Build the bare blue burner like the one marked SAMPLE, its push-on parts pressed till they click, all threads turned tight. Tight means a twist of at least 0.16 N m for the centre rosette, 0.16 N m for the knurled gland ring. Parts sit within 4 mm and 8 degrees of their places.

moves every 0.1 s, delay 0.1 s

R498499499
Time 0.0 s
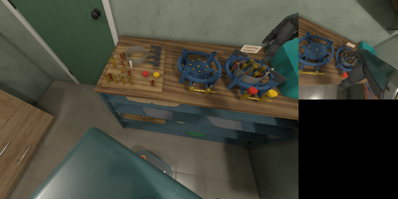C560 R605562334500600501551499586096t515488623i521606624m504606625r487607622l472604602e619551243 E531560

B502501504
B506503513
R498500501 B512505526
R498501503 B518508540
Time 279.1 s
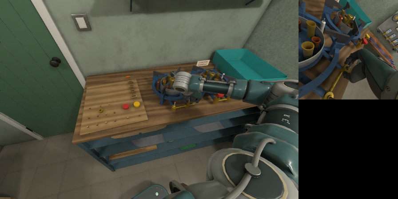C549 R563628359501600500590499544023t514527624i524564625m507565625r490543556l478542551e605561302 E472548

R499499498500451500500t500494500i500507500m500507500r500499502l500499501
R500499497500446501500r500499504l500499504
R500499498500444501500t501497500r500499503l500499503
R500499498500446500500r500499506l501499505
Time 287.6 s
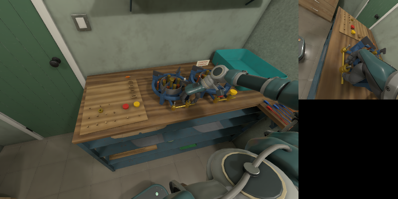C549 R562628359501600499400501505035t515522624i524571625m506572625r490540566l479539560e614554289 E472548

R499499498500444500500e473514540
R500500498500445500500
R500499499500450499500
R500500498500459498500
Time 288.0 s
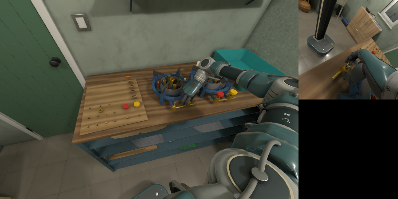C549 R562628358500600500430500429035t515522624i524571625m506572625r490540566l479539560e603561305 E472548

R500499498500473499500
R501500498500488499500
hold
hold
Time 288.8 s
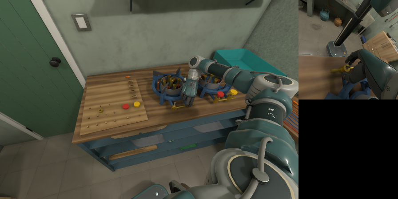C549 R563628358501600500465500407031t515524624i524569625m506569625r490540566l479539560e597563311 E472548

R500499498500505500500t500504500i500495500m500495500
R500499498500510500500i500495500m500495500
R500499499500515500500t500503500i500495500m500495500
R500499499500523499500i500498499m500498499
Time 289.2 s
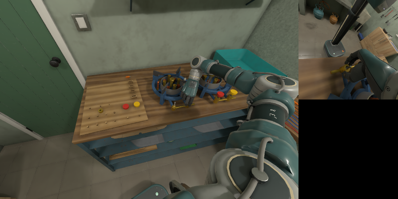C549 R563628358501600499454500411023t515527624i524564626m506564626r490540566l479539560e598563310 E472548

R499500499501531500500t501511497i499495498m500494497r500500498l500501498
R500500499501541500500t502519494i498491497m500491496r500500497l500500497
R500499499500548500500t503522493i498489497m500490496l501500497
R499499498500553500500i498488497m499489496r500500497l501500497
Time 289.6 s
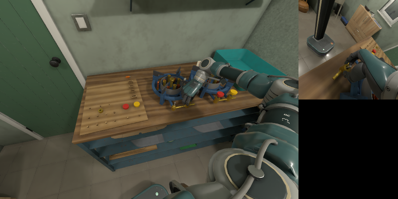C549 R563628358501600499416501446019t515530624i524563625m506563625r490540563l479539558e604561303 E472548

R499499498501556500500r500500497
R500499499501556500500l500500498
R500499499501553500500t503521493i498489496r500500497l500500498e517485466
R500499499501546500500
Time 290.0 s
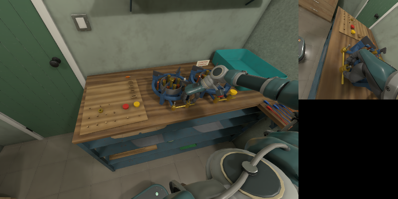C549 R563629359501600498403501525018t515530624i524563626m505563625r491540560l479539555e614553287 E472548

R500499499501538500500r500501497l500501498
R500499499501533500500
R499499499501529500500
R499499499500527500500r499501499l500501499
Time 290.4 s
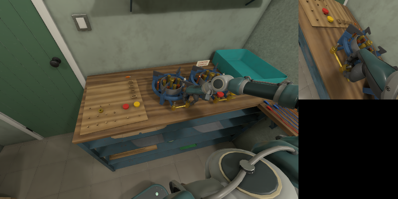C549 R563629359501600499432501573018t515530624i524563625m505562625r491541557l479540553e618548278 E472548

R499499499500527500500
R499499498500528500500e501505498
R499499499500530500500r500501499l500501499
R499499499500535500500
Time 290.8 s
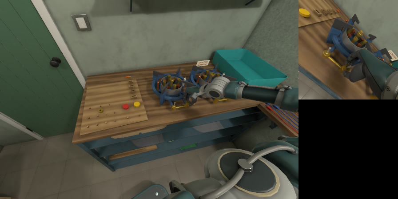C549 R563629359500600499467501594018t515530624i524563625m505562625r490541557l478541552e618546277 E472548

R499499499500542499500
R499499499500549499500
R499499499500554500500
R499499500500556500500
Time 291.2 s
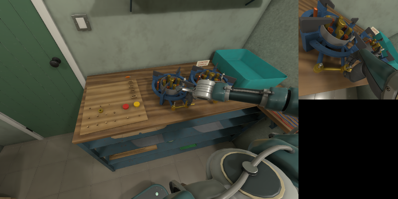C549 R563629359500600500532500595018t515530624i524563625m505562625r490542556l478542551e616551283 E472548

R499499500500557499500
R499499499500552499500
R499499499500543499500
R500499499499530500500e485507519
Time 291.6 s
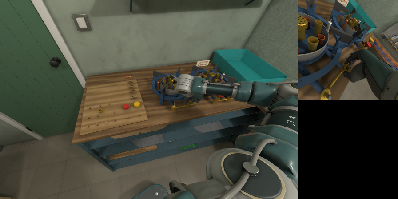C549 R563629359500600501590499545018t514529624i524562625m505562625r490542556l478542551e607560299 E472548

R500499499499515500500
Rt505521493r500501500
hold
hold
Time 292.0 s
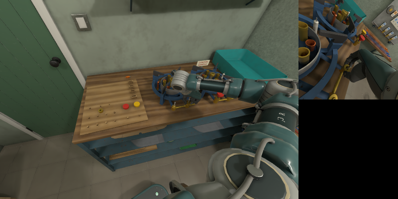C549 R563628359501600500597499526018t515529624i524562625m505562625r490543556l478542551e603562305 E472548

R499498499500499500500t502512497i498494498m500495498
R499497499500497500500t500501500i500499500m500499500
R499497499500492500500t499499500i500501500m500501500r500499500
R499498499500485500500t500499500i500501500m500502500
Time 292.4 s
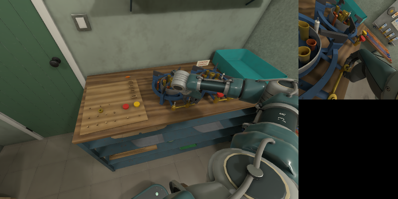C549 R563628359501600500596499529020t515528624i524563625m505563626r490543556l478542551e603562304 E472548

R499499498500473500500t500499500i500502500m500502500
R500499498500462501500t500498500i500503500m500502500
R500499498500453501500t500494500i500507500m500507500r500499502l500499501
R500500498500448500500m501506500r500499506l501498505
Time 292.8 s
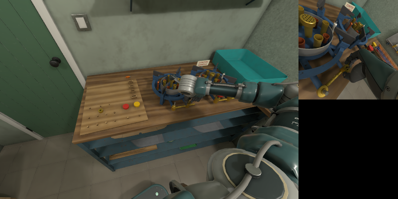C549 R563628359500600500573500569025t515526624i524566625m505566626r490542556l478542551e609559297 E472548

R500500498500447500500t500497500r500499506l500499504
R500499498500447501500l501498504e517484461
R499499498500451501500r500500502l501498503
R499499499501457501500r500500502l501499503
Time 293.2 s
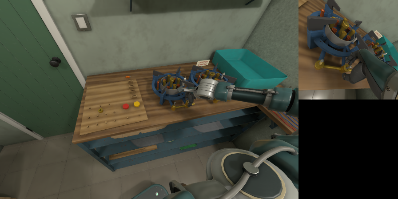C549 R563628359501600499502501600035t515522624i524571625m506571626r490541562l479539556e617550282 E472548

R500500499500465501500
R500499500500470501500r500500502
R500499500501472501500r500500502l500500501
R500499500501473500500l500500501
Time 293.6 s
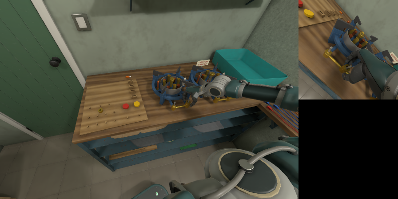C549 R563628359501600499452501588035t515522624i524571625m506571626r490541565l479539558e618547277 E472548

R499499499500473500500l500500501
R498500499500471500500
R498500499500467500500
R498499499500463500500
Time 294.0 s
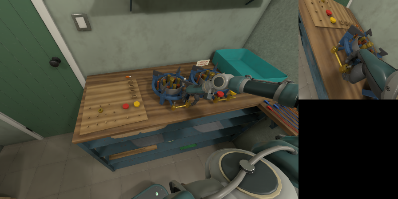C549 R563628359501600499420501560035t515522624i524571625m506571626r490541566l479539559e618548279 E472548

R498499499500456501500
R499499498500449501500
R499499499500446500500
R499499499500446500500
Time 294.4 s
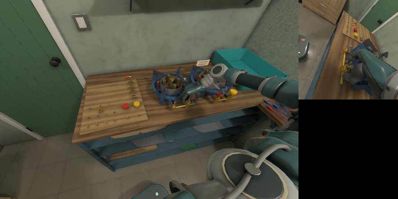C549 R562628358500600499400500495035t515522624i524571625m506571626r490541566l479539559e614554289 E472548

R499500498500447499500e474513539
R499500498500448499500
R500499499500455499500
R500500498500465499500
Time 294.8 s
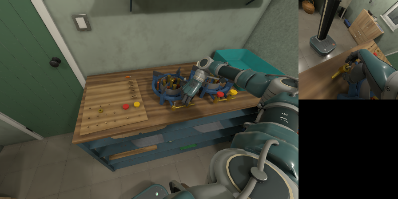C549 R562628358500600500432500427035t515522624i524571625m506571626r490541566l479539559e603561304 E472548

R501500498500480499500
hold
hold
hold
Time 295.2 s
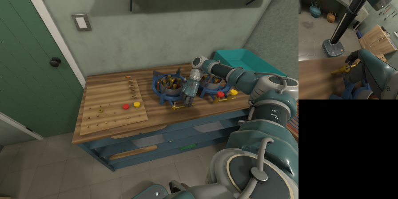C549 R563628358500600500452500412035t515522624i524571625m506571626r490541566l479539559e599562309 E472548

R499500499t500503500i499497500m500497500
R499501499500502500500t500506500i499495500m500494500
R499500498500504500500i500495500
R500499498500505500500t500505500i500495500m500494500
R500499498500509500500t500505500i500495500m500494500
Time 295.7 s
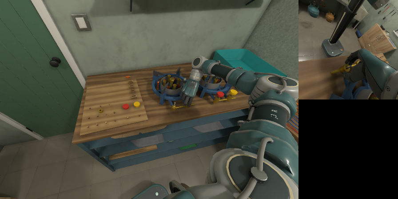C549 R563628358501600500450500414026t515526625i523567625m506566626r490541566l479539559e599562309 E472548

R500500498500514499500t501500500i500495500m500494500
R500500498500521499500t501502500i500499500m500498499
R500500499501528500500t502513496i499495498m500494496r500500499l500500499
R500499499501536500500t502524492i498491497m500490495r500500497l500500497
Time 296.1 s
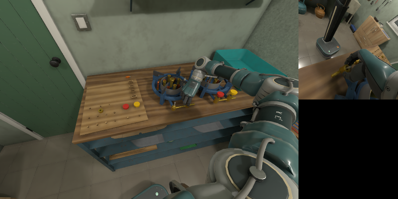C549 R563629358501600499433500426022t515526625i524563626m506563626r490541566l479539559e602562306 E472548

R500499499500544500500t503529489i498487495m499486494l501500497
R499499498500549500500m499486494r500500497
R499498498501552500500i498486495m499485494r500500497l501501497
R500498499501554500500
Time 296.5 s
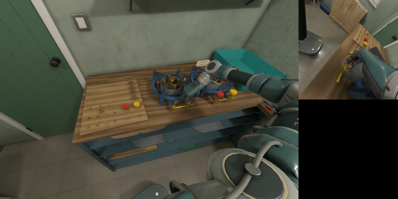C549 R562629358502600499402501480018t514530624i524563625m506563625r491541563l479539557e610557294 E472548

R500499499501552500500r499500497e516484466
R500499499501545500500t504527490r499500497l500500498
R500499499501538500500
R499499499501532500500r500501497l500501498
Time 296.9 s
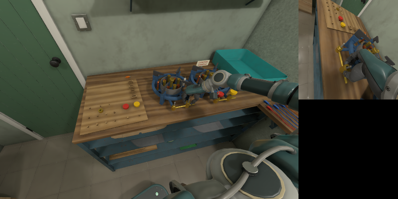C549 R563629359501600498415502552018t514530624i524563625m506563625r490541559l479540554e617550281 E472548

R499499499501529500500t504525491i498488496m500487494
R499499498500527500500t503519494i498491497m500490496l500501499
R499499498500527500500r500501499l500501499e501500497
R499499498500529500500t503521493i498490497m499489495e502510497
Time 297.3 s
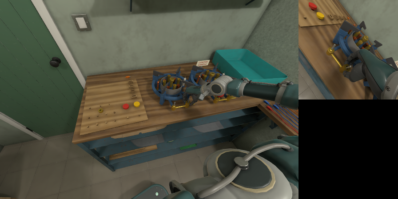C549 R563629359501600499446501584018t515530624i524563625m506563625r490541557l479541552e618545278 E472548

R499499498500531500500t503524492i498488497m499488495r500502499
R499499499500535500500t503521493i498490497m500489495
R499499499500540500500t503523492i498488496m500488495
R499499499501543500500t503526490i497486495m500486494
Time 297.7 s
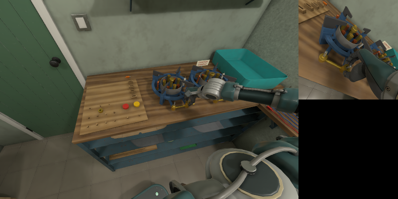C549 R563629359500600499489501599018t515530624i524563626m506563625r490543556l478542551e618549278 E472548

R499499499500544499500t504527490
R499498499500544499500
R499499499500543500500
R499499499500543500500
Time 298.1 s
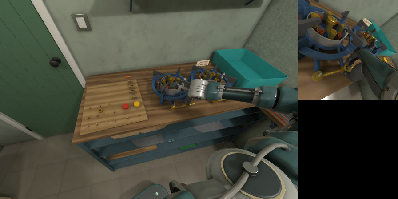C549 R563629359500600500552500586018t515530624i523563625m507563626r490543556l478542551e613555289 E472548

R499499499499543500500
R500499499499538500500
R500499498499530500500t509527490m498484493e485506519
R500498497500517499500
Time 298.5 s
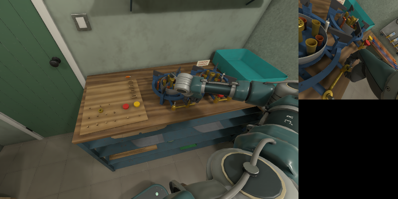C549 R563629359500600501591500540018t509530624i524562625m507564626r490543556l478542551e605561301 E472548

R500499498500500500500t513527490
hold
hold
Rt513528489
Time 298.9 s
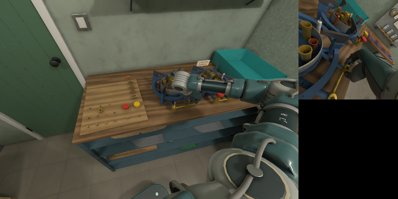C549 R563629359500600501595500531018t510530624i524561625m506564626r490543556l478542551e604561303 E472548

hold
Rt513527490i498489496
Rt507513497i499495498m500492497
R500498498t499500500i499500500m500500501
R500497498t500499500i500501500m500501500
R500495498t500499500i500501500m500502500
R499492498t501499499i500502499m500502499
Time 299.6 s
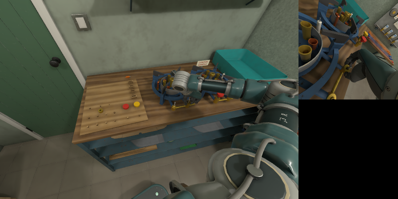C549 R563628359500600501595500531022t509528624i524563625m506565627r490543556l478542551e604561303 E472548

R499488499t500498500i500503500m500504500
R499485499t503492500i500509500m500508499r500499502l500499501
R499483499t504491500i500510500m500509499r500498506l501498505
R493481497500496500500t504493500i500508500r500498504l500499504
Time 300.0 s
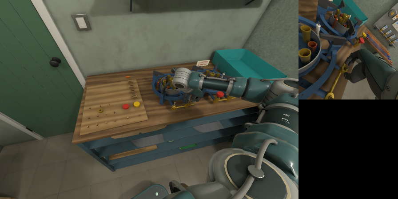C549 R563624359500600500595500531029t510525624i524567625m506569626r490543556l478541551e604561303 E472548

R483480494500489500500m500503500r500497504l500499503
R470483492500481500500t502499500r500498504l500500502
R459487489500474500500
R453492488500470500500l500500502
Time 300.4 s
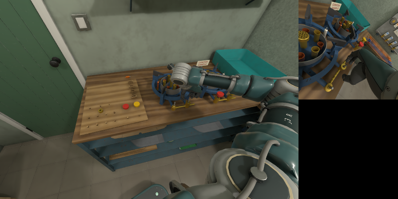C549 R555616357500600500589500546042t514518624i524575625m506576625r490539562l478540556e604560304 E472548

R450496488500468500500r500500502
R449499490500468500500r500501501l500500502
R448500490500468500500r500501501
R448501491500468501500r500501501l501499502
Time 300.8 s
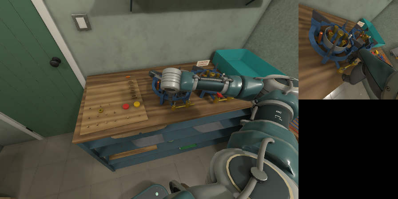C549 R534614353500600500558500581042t515518624i524575625m506576625r490539565l478540558e599562309 E472548

R448502492500468501500e486504513
R448502493500467501500e484504513
R448503494501467500500e481504514
R447504495501468500500e479505515
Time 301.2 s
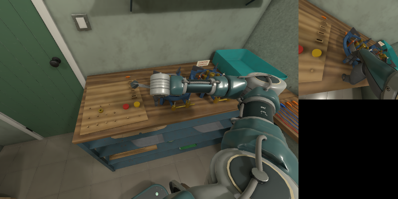C549 R512615350500600499513500599042t515518624i524575625m506576625r490540566l479539560e591565316 E472548

R446505496500468501500e478505514
R446506497500468501500
R446506498500468501500
R446507499500468501500
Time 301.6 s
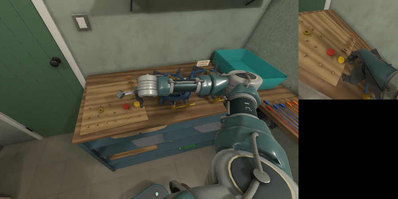C549 R489617348501600500464500593042t515518624i524575625m506576625r490540566l479539560e580567323 E472548

R445508501500468501500
R445509502500468501500e465504513
R444510503500468501500e461502513
R444512504500468501500
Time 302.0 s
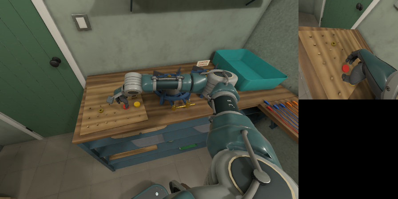C549 R465621348501600500424501565042t515518624i524575625m506576625r490540566l479539560e566570329 E472548

R444514504500468501500
R446516505500470501500
R451518505500473501500
R463518504500480501500
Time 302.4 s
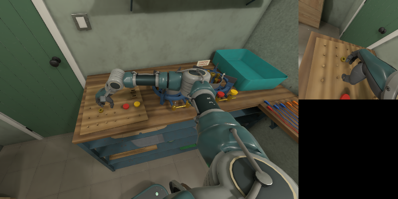C549 R441627350502600500403502523042t515518624i524575625m506576625r490540566l479539560e545572332 E472548

R477518503500487501500
R489513501501493501500
R496506500
hold
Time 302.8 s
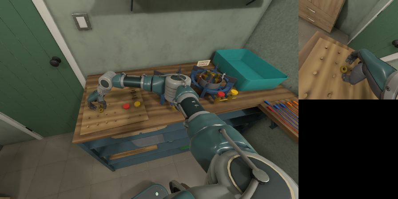C549 R430634351501600500400501500042t515518624i524575625m506576625r490540566l479539560e532577331 E472548

hold
hold
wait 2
R500505499t500503500i500497500m500497500
R500511499500500499500t500504500i500496500m500495500
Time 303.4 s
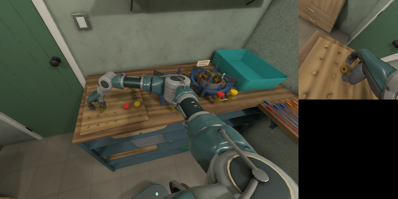C549 R429635352501600501400501500042t515518624i524575625m506576625r490540566l479539560e531577331 E472548

R500512499i500496500m500495500
R499509499t500504500i500496500m500495500
R500505498i500496500m500495500
R500502498500500500500t500503500i500496500m500495500
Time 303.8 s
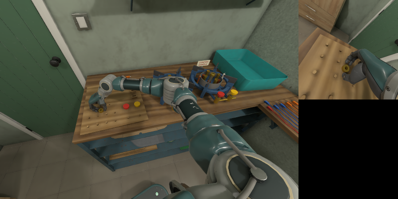C549 R429639352501600500400501500033t515522624i524571625m506570625r490540566l479539560e530580330 E472548

Rt500503500i500496500m500495500
Rt500503500i500496500m500495500
Rt500504500i500496500m500495500
Ri500496500m500498500
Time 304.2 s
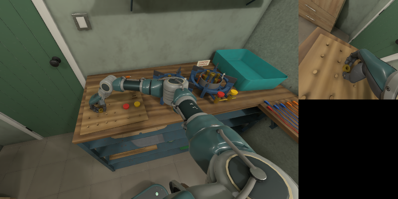C549 R429640352501600500400501500025t515525624i524566625m506564625r490540566l479539560e530580330 E472548

Rt500499500i500496500m500500499
Rt500501500i499500500m500498499
Rt500506499i499499500m500496499r500500499l500500499
R500499499t501509498i499498499m500495499r500500497l500500497
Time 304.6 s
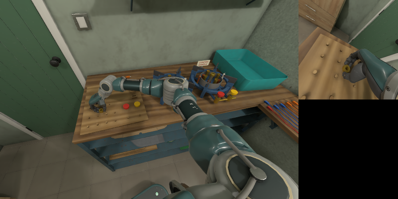C549 R429640352501600500400501500023t515525624i524563626m506563625r490540566l479539560e530580330 E472548

Rt500509498l501500497
Ri500496499r500500497
Rm500495498r500500497l501501497
Rt500510498i499495499m500494498
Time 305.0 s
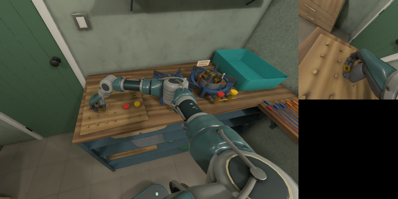C549 R429640352501600500400501500021t516527624i524563625m506562626r491540563l479539557e530580330 E472548

Rt501518495i499491497m500490496r500500497
Rt502527491i498487496m499486494l500501498
Rr499501497
Rt502527491i498487496m499486494l500500498
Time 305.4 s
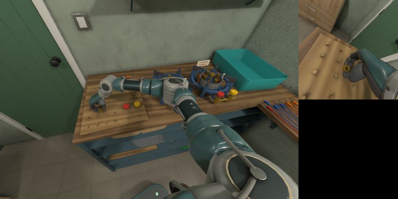C549 R429640352501600500400501500019t516528624i524562625m506561625r491540560l479540554e530580330 E472548

R500497498l500501498
R500494498t502527490r500501498
R500489499
R501484499e500491503
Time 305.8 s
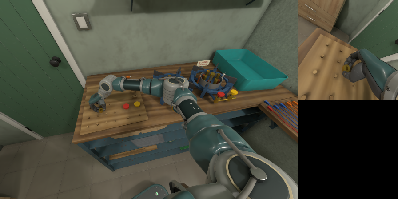C549 R429639352501600500400501500018t516528624i525561625m506561625r490541557l479541552e530580330 E472548

R507478499500497500500r500501499l500500499e506488504
R516473499500494500500e515488504
R532471498500490500500e529491503
R547473499500485500500e539491502
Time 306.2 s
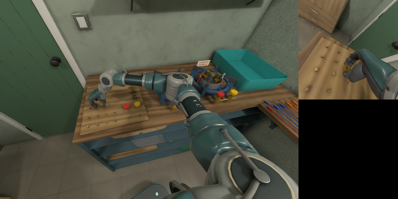C549 R433630352501600500400501496018t516529624i525562626m506561626r490542556l478541551e534575332 E472548

R556477499500482500500
R559481499499480500500
R560485499499479500500
R561487499500479499500
